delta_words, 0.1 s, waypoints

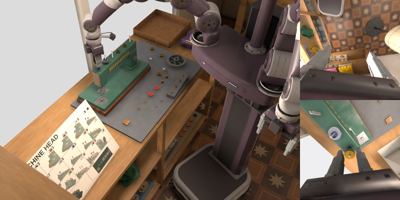R -264 965 1150, -1 100 0, 49 1 -87, 33. L 388 799 567, 0 100 0, 61 0 -79, 94. Base. Camera 1230, -1 73 68, 100 1 0

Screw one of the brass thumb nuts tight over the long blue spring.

R right 0 tipaway 1 ccw 39 L right 0 tipaway 0 B500500500
